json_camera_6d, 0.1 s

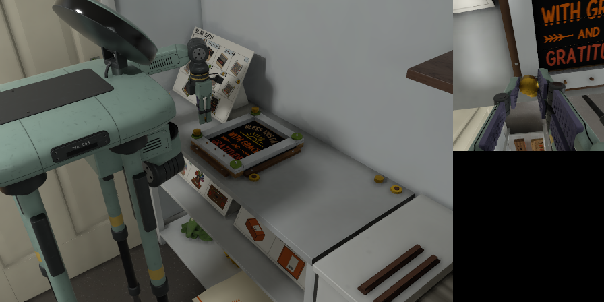R -84 -125 1550, 4 83 55, 45 48 -75, 25. Base. Camera 848, -5 -83 -55
{"arm": {"position": [-0.084, -0.125, 1.550], "rotation": [0.892, -0.279, 0.356, 0.450, 0.479, -0.754], "gripper": 0.025}, "base": [0.000, 0.000, 0.000]}

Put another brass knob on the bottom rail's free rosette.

{"arm": {"position": [-0.051, -0.102, 1.512], "rotation": [0.805, -0.352, 0.478, 0.592, 0.418, -0.690], "gripper": 0.016}, "base": [0.000, 0.000, 0.000]}
